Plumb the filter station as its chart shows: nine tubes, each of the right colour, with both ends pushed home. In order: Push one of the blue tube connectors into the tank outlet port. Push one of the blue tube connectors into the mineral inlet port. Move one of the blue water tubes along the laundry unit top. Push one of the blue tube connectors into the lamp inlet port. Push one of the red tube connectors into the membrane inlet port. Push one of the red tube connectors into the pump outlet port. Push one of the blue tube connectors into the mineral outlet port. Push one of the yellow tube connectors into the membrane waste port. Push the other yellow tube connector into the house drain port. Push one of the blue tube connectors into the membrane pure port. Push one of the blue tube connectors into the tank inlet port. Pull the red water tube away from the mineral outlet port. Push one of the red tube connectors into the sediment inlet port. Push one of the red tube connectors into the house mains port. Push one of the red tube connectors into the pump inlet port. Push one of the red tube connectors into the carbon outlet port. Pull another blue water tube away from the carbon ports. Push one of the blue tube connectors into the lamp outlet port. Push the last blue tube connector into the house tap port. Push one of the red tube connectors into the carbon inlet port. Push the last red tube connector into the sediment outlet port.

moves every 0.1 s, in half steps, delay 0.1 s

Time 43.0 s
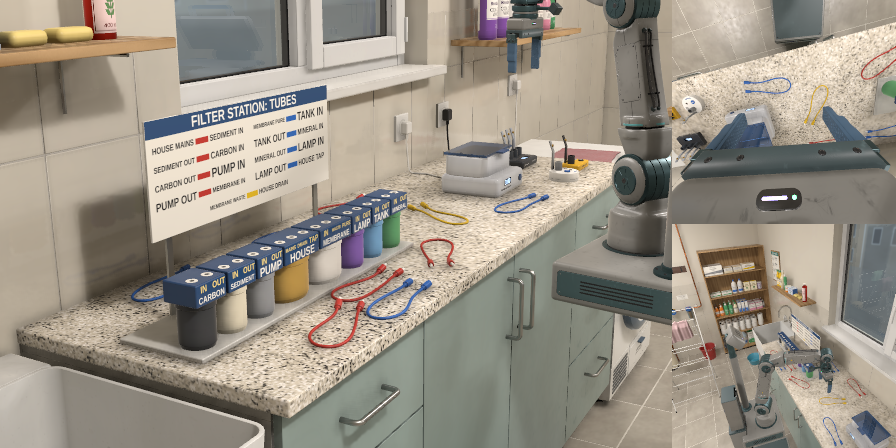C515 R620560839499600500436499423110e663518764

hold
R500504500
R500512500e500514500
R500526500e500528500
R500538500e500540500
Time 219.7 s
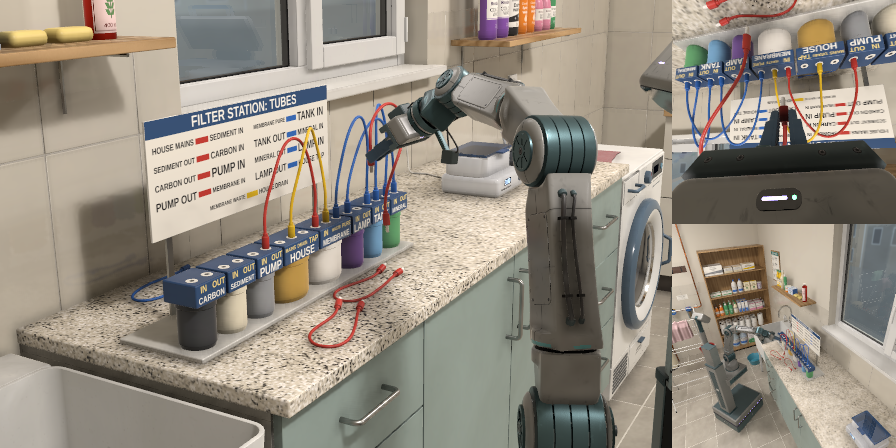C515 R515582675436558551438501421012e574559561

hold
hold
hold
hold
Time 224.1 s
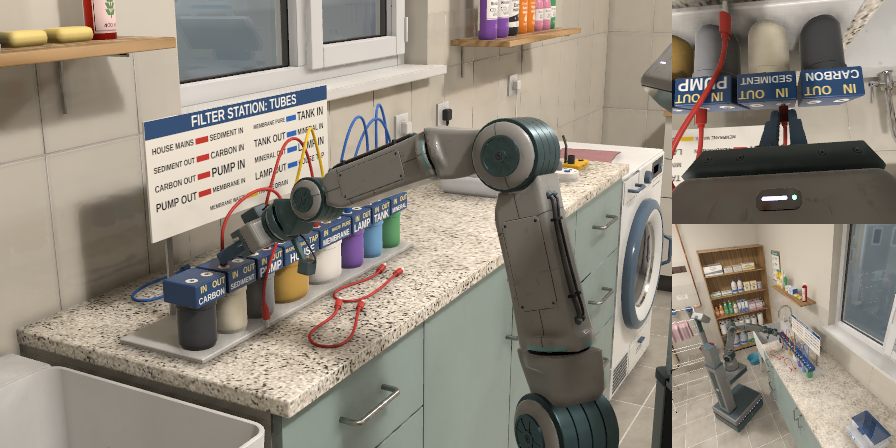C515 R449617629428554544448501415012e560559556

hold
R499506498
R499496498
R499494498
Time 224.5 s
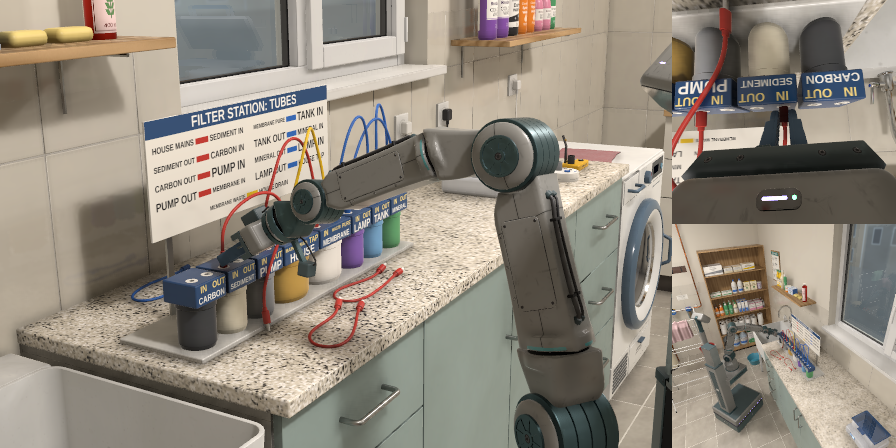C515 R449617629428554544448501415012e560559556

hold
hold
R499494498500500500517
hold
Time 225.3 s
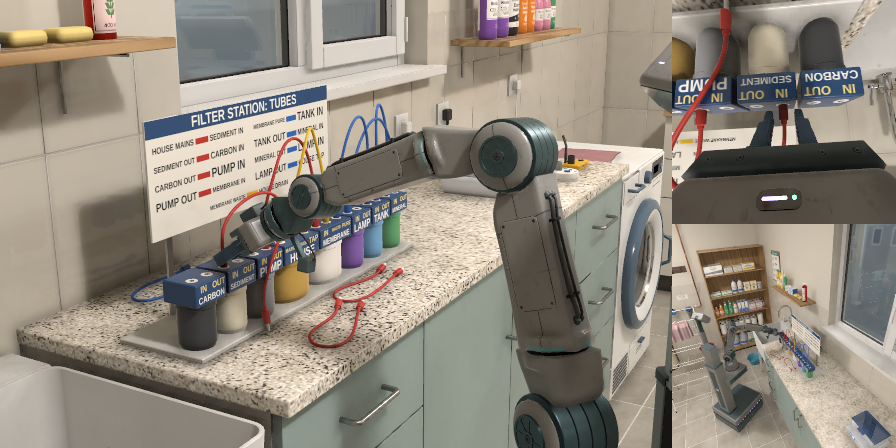C515 R449616629429556543448501415029e559559556

R572494464
R575500465
R571508472499500498540
R574524481494500494540
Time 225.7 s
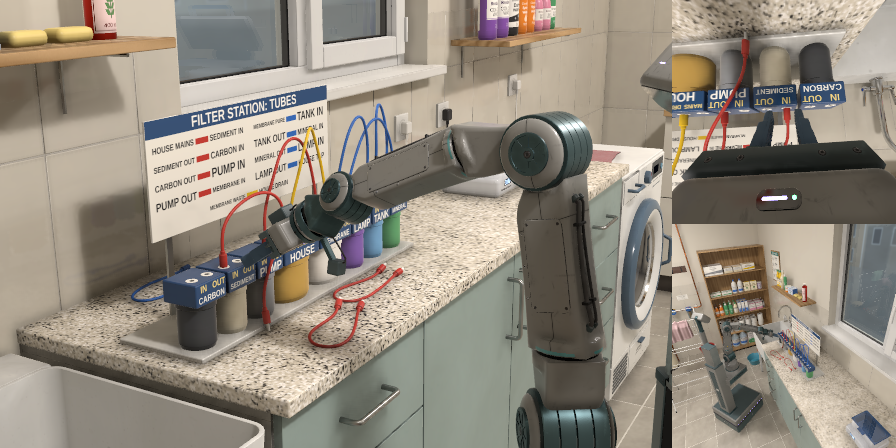C515 R463616622429556544448501415029e568556545

R581540489491498489540
R575554504489498484540
R561558514486500478530
R534554520487500480500
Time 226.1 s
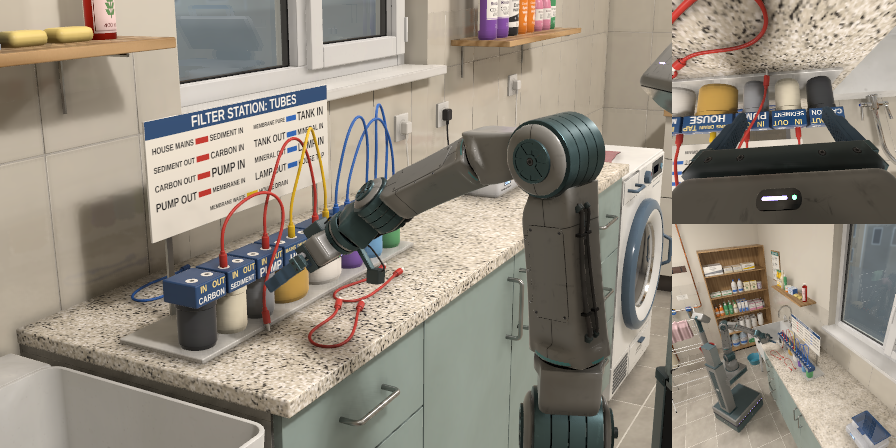C515 R478624621434564540449500414110e568555534

R510542522492500486500
R499526514496500493500
hold
hold
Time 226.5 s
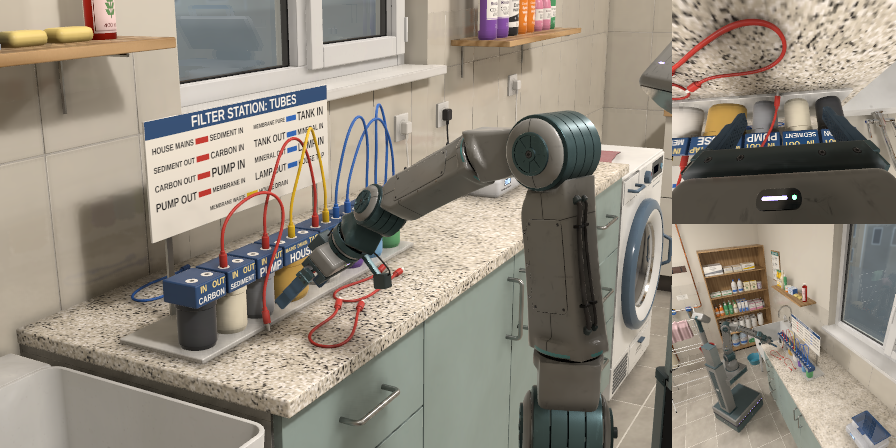C515 R481632625440572536449500414110e570555543

hold
R491522517489500501460
R478546535480500502460
R467556548478500501460
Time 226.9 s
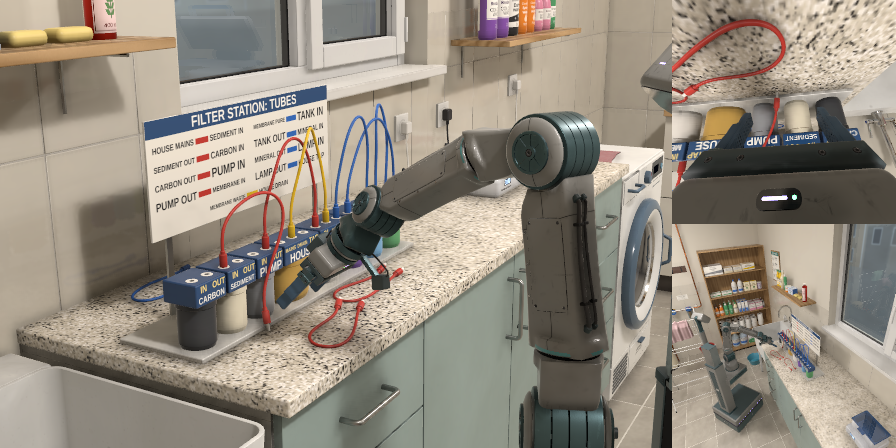C515 R479635626440573532449495414077e570556547

R460550543482500501464
R458538535487500501500
R459530532491500500500
R464520525496500500500
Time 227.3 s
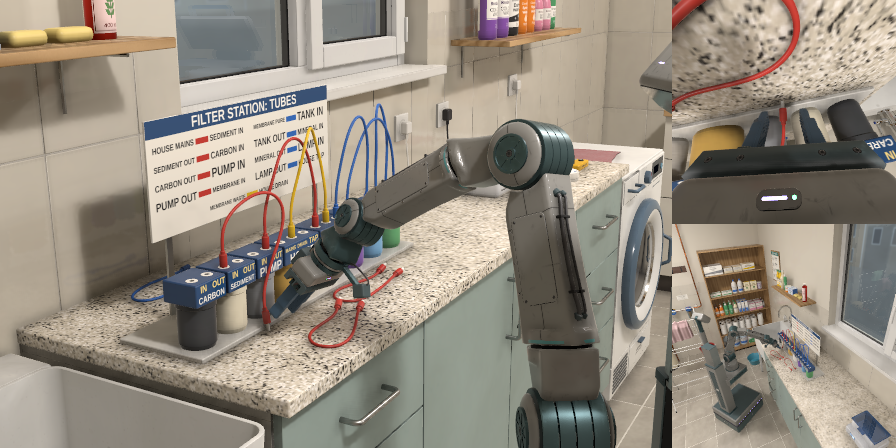C515 R471645636440576523449485415034e568562568

R469514518
R477508513
R483506510
R490502506
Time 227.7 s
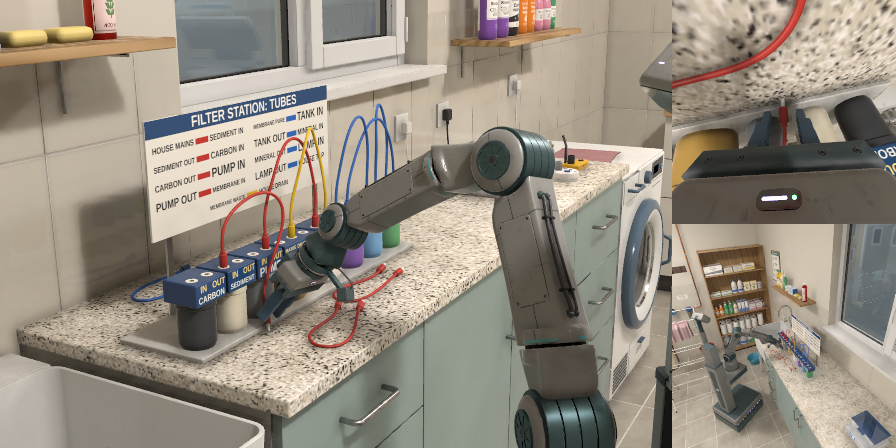C515 R466647639440577522449483416034e563566575

hold
hold
R502500499500500500466
R500500500
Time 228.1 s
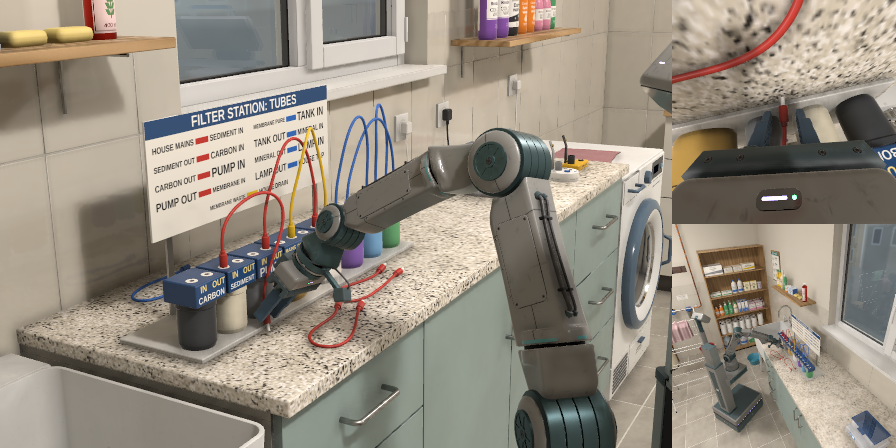C515 R464648640439577522449484416034e562567576

hold
hold
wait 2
R514472497
R529440495501500502500
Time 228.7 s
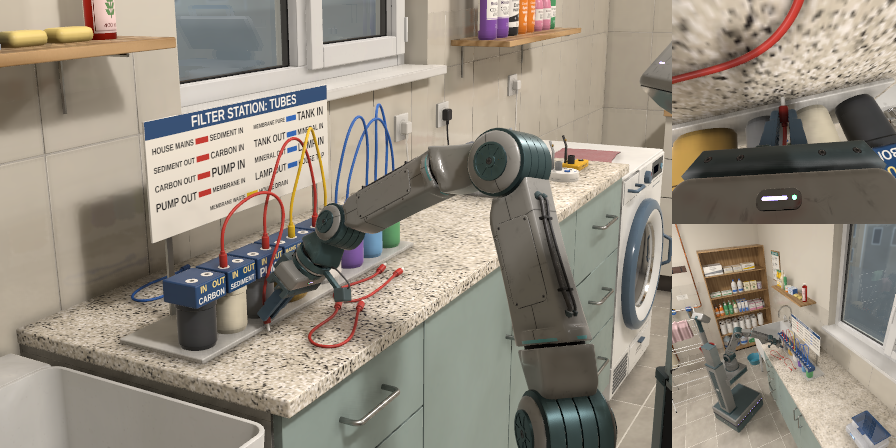C515 R464648640440577522449484416012e562567576

R538410502506500503500
R537398516512500505500
R532394533516502507500
R530394545517502509500
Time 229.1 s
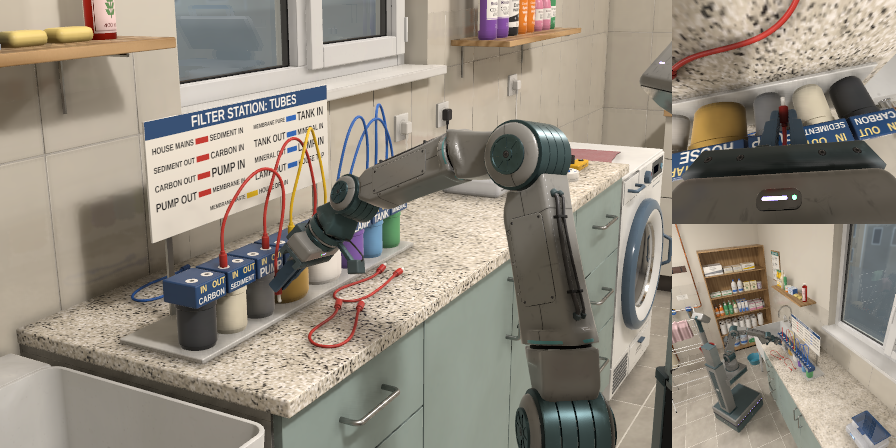C515 R471631641438574525449486415012e567562567

R524404564519502510500
R519418579521502513500
R501450584521502513500
R483482580520502512500
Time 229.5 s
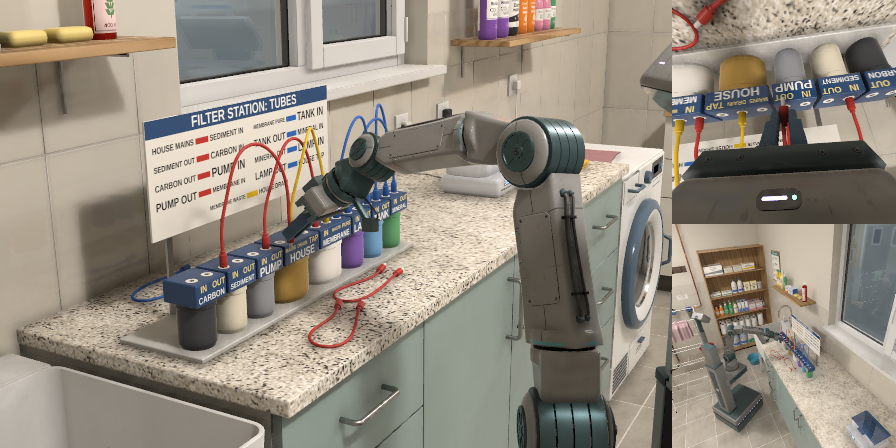C515 R476611653433565536449494414012e571560565

R467504560513502507500
R464510538506500503500
R477508515503500501500
hold
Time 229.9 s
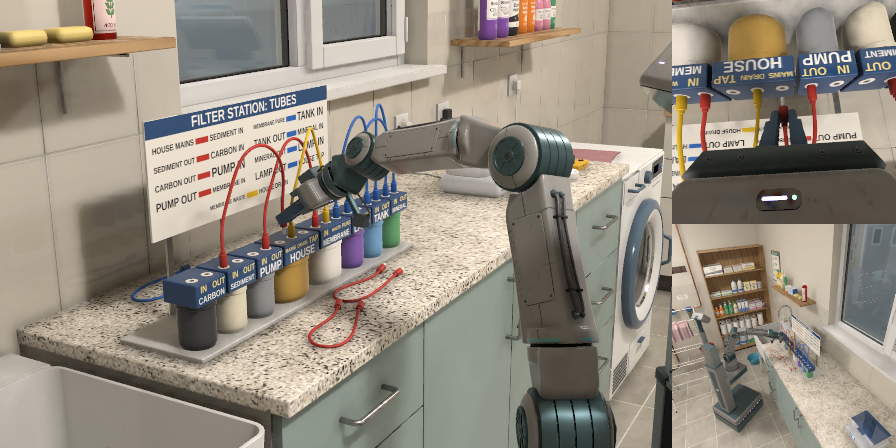C515 R471609666430558542448500414012e568565575

hold
hold
R498500501
hold
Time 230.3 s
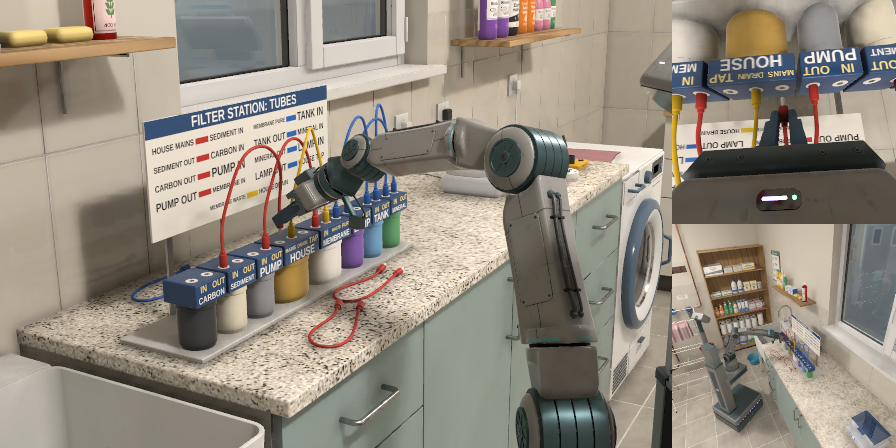C515 R470610667430558542448500415012e568565575

hold
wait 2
R499508498
R499516498498500501500
R499518498
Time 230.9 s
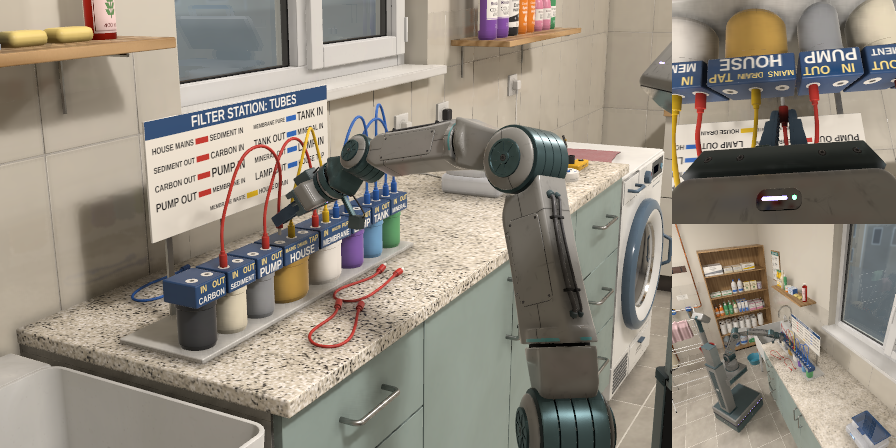C515 R470610667430558542448500415012e568565575

R500514500
R500514500
R500518500
R502522499
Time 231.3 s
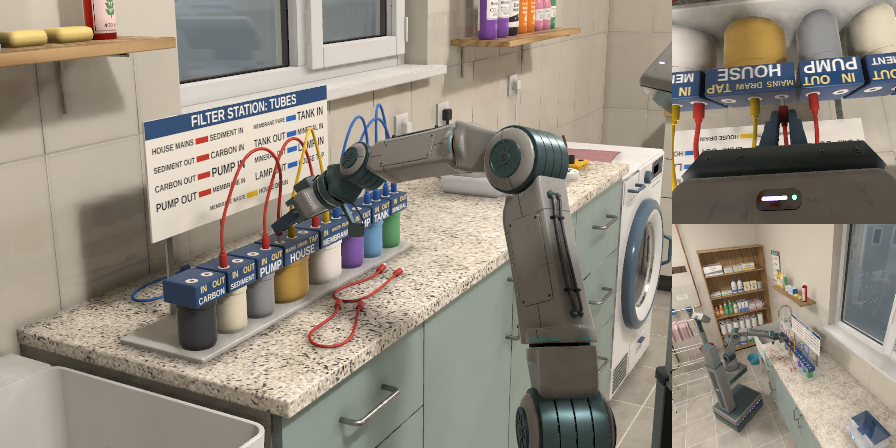C515 R470614666430558542448499415012e568566577

R499526498
R499524498
R499526498
R499524498
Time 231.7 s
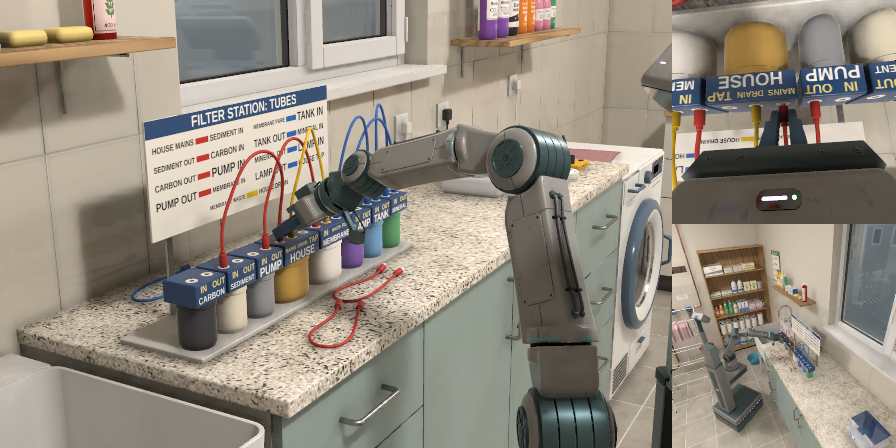C515 R470616667430556543448500415012e569566577

hold
R499508498
R499500498
R499498498
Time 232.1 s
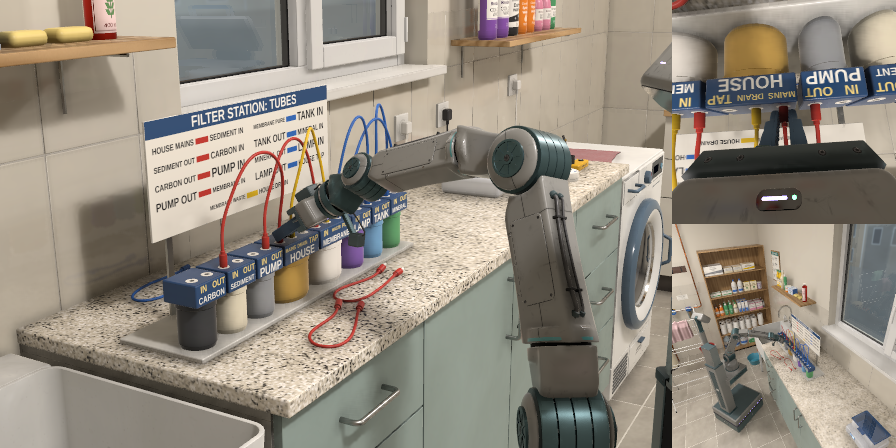C515 R470617667430556543448500415012e569566578

hold
R501496497
hold
R501498497500498500517
hold
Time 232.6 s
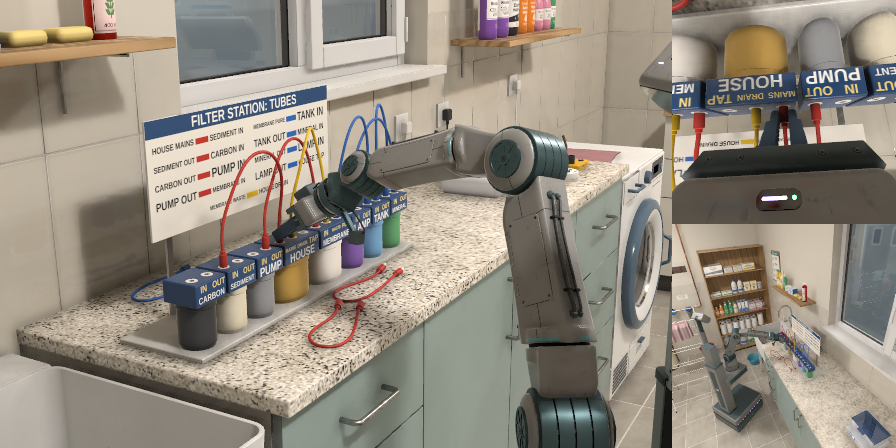C515 R470617667430558542448499415012e568566577

R499500498
R500502500
hold
hold
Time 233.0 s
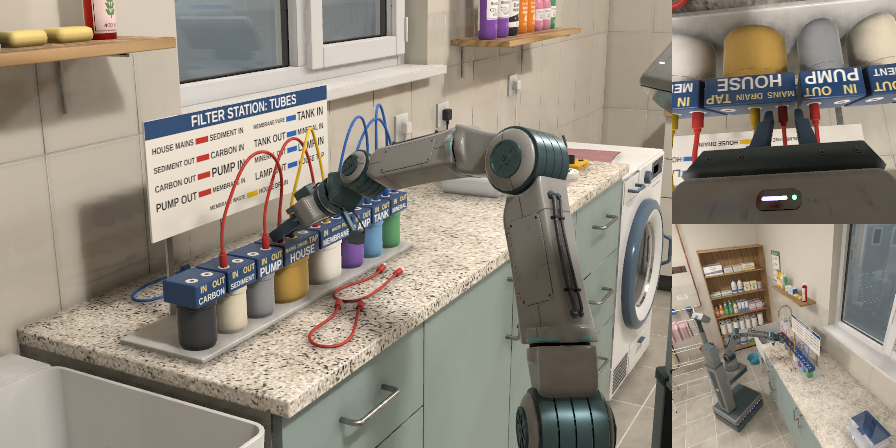C515 R470617666430558542449499414029e569567578

hold
hold
hold
R528500484504494491500
R552502471511484478500
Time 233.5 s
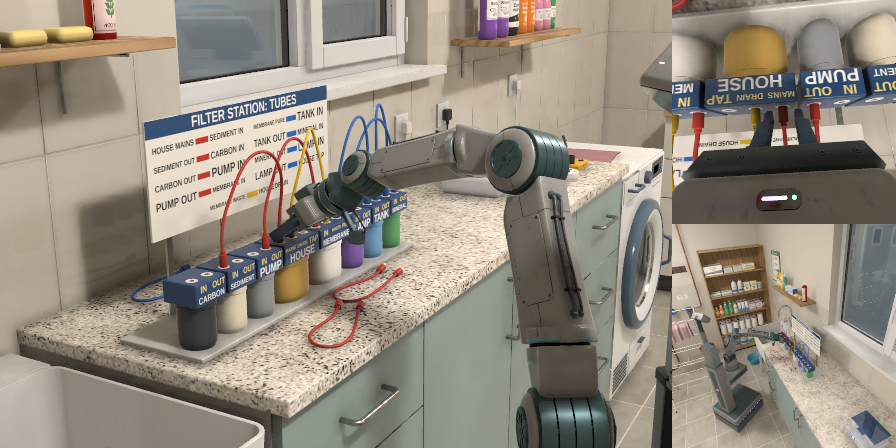C515 R470617666430558541449500414029e569567578

R558504472518474467500
R543514483522464458515e510494490
R534520490524460452500e501500502
R533520493524462452500
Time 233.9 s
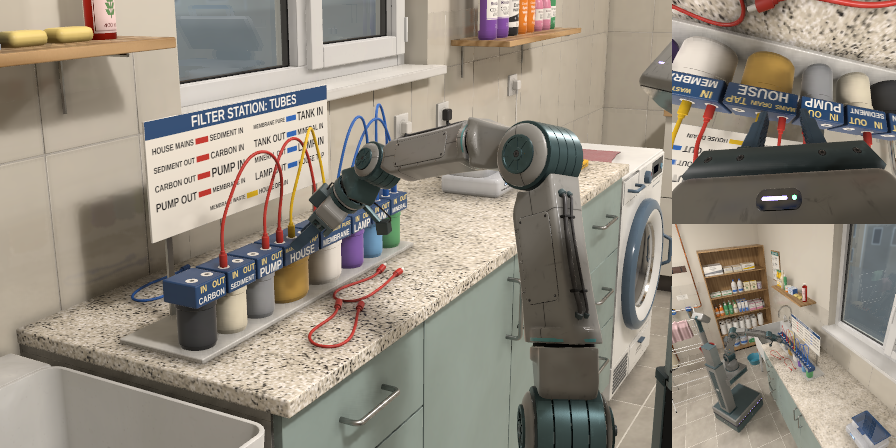C515 R481619661438570536471523407045e572564572

R528522496524462452500
R525522500526462451500
R524524502526462451500
R523524503526462451500
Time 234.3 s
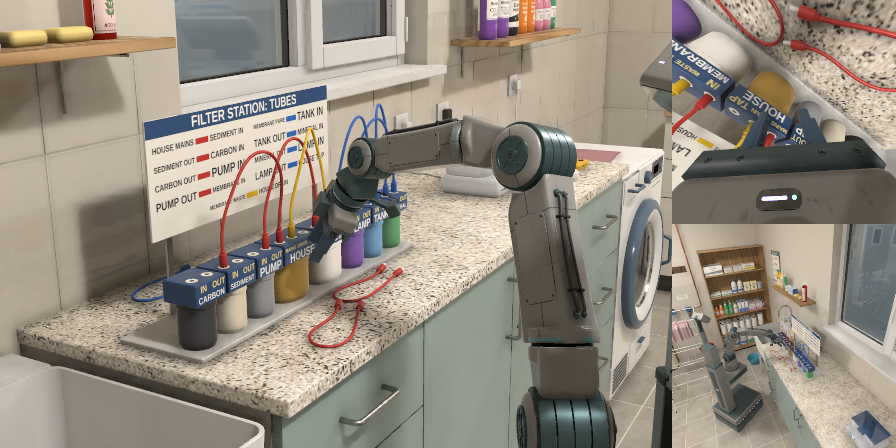C515 R487624660455582535509543410044e570564573

R521524504524462452500
R521524504524462452500
R519524505526460451500
R519524505526460451500
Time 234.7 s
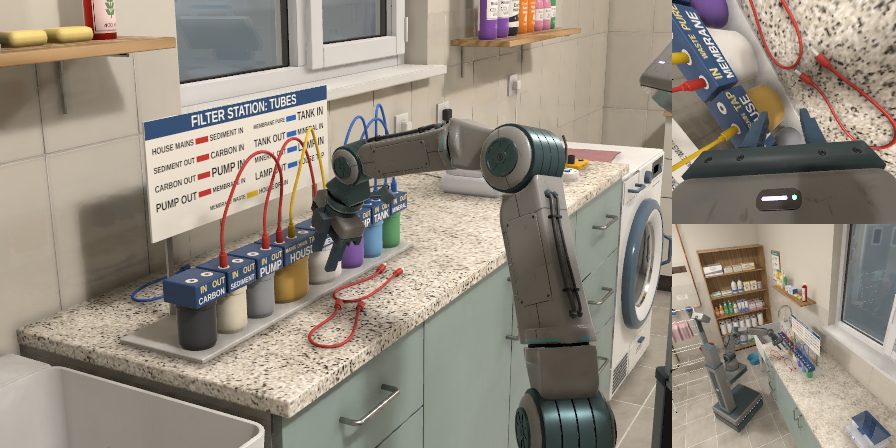C515 R492629661474588541549548427044e566565574

R518524508525462454500
R517522509525462454500
R514522508526462451500
R511524508526462451500e486502499
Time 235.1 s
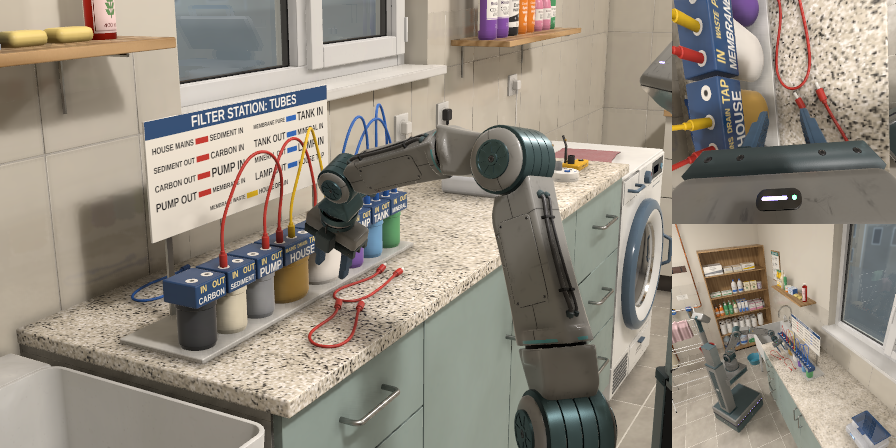C515 R495634663491585552582536455044e562565573

R511524508525462454500
R511526508525462454500
R507530505521468461500
R504534503517474470500
